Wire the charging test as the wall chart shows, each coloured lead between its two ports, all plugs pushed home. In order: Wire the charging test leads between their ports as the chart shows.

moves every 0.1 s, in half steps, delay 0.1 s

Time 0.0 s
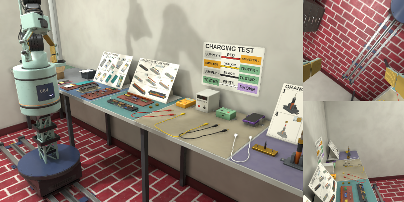C520 R354563589515595472533522592176e305396684

hold
B502500500
B508500500
B516500500
B525500500
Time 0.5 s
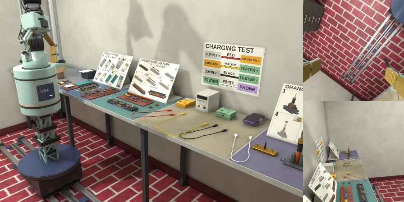C520 R356563587515595471533523591176e307395682

B533500500
B540500500
B547500500
B553501500
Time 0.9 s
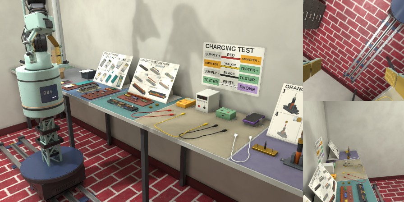C520 R367563576515595471533523591176e319395671

B557501500
B561500501
B565500501
B568500500
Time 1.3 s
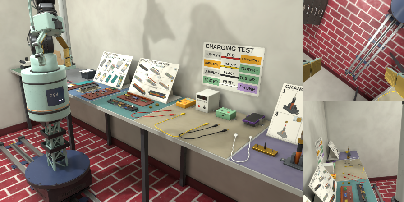C520 R386563558515595471533522592176e337396653

B569500500
B569500500
B568500500
B566501500
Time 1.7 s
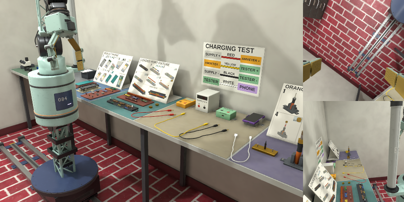C520 R407563537515595471533522592176e358396632

B564501500
B560500501
B555500500
B549500500
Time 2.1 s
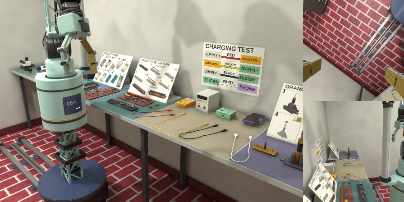C520 R425563519514595472533522592176e376396614

B544500500
B537500500
B529500500
B521500500
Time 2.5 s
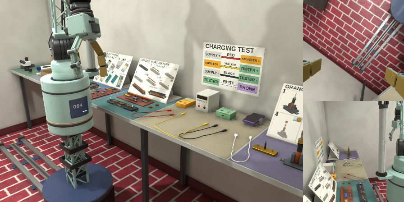C520 R436563508514595472533522592176e388396603

B513500500
hold
hold
hold
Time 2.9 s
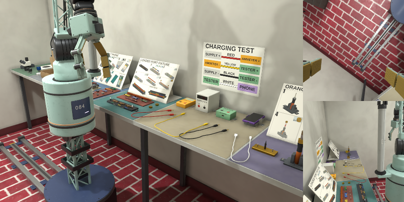C520 R439563506514595472533522592176e390396601

hold
hold
hold
R500496500
R500486500e500486500
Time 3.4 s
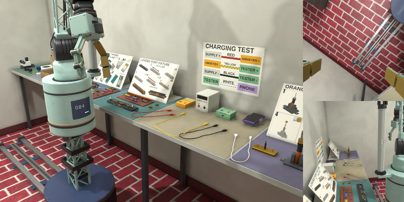C520 R439563506515595472533522592176e390395601

R500470500e502470498
R500456500e500456500
R500448500e499454504
R500446500e497454507
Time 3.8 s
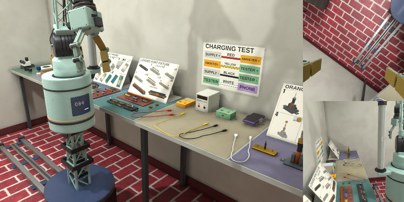C520 R439554506515595471533522592176e389388602

R500452500e498456502
R500458500e500458498
R500460500e502458498
R500458500e500458500
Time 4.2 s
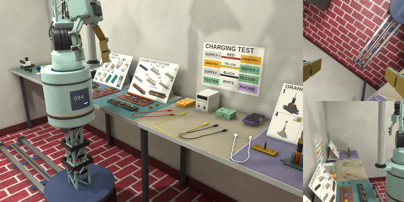C520 R439544506515595472533522592176e389378602

R500458500e500458500
R500460500e500458500
R500460500e500458498
R500458500e502458498
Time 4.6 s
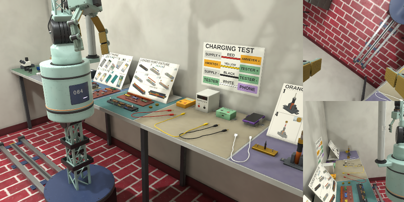C520 R439535506515595472533522592176e389369602

R500464500e503458493
R500478500e505468491
hold
hold
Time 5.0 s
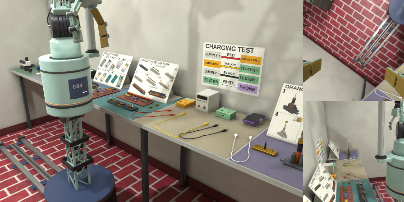C520 R439530506515595472533522592176e390363600

R500498500
hold
hold
R510508511500494502460
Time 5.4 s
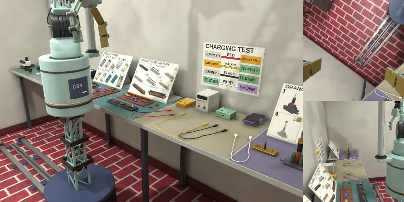C520 R439530506515595472533522592176e390363601

R520518525501484504460
R535530541499472508460
R545538556500462510460
R560550574498448512460
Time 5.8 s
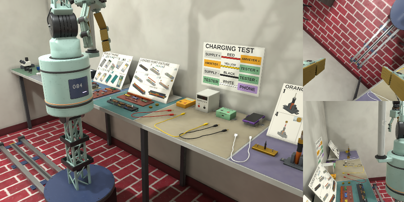C520 R445536514514595474514524596146e394364600

R572558586496434515460
R577564592494422517460
R577564594494416517460
R575564596494410515460
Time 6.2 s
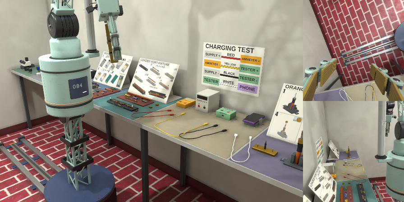C520 R460549532514596476460528587088e407367598

R577566598494406513460
R577568596494406511460
R577568596491404509464
R576572600491402507500
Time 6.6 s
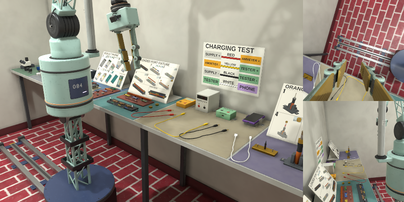C520 R476561550518596481411525539030e422372597

R577576606490402503500
R574580604490402501500
R572580600490402500500
R572578598489402496500
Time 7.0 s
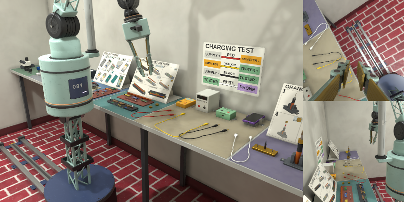C520 R492574570524596488407520469023e442380597

R574574598491402493500
R573570596493404491500
R575568594492406489500
R575568592492408487500
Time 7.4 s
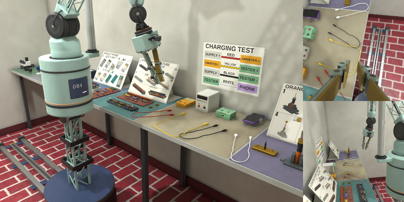C520 R508589590531595500449516415023e463392599

R577566592494412485500
R577566592495418481500
R577564592495422479500
R577564592495428479500
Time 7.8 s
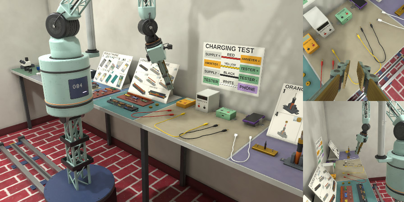C520 R524603610536592514509511401023e482408602

R577564592497432478500
R576564590497438478500
R571560584499446480500
R562550574500460484500
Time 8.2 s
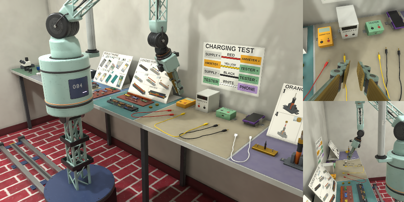C520 R539616630538589527553504415023e498424609

R551540557500474486500
R537528541
R524520527501496494500
R512508512
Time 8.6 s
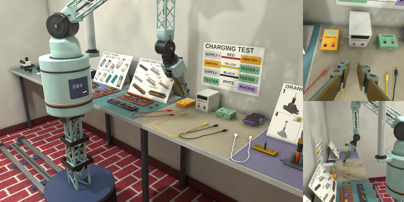C520 R547623639539587531563500422023e505432615

R506502501
hold
hold
R496518503
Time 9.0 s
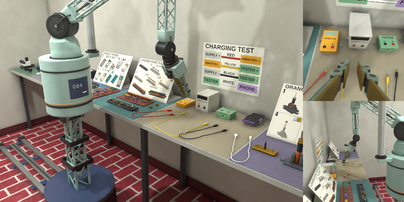C520 R548624640540586532563500422023e505433615

R493536505
R491556509
R490566512
R488572512
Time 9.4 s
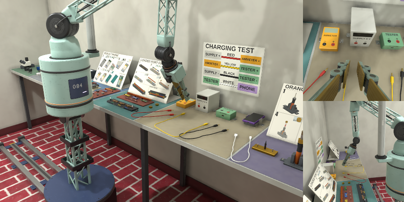C520 R546634641539586532563500422023e511443615

R487572510
R487568508
R489566508
R493558505
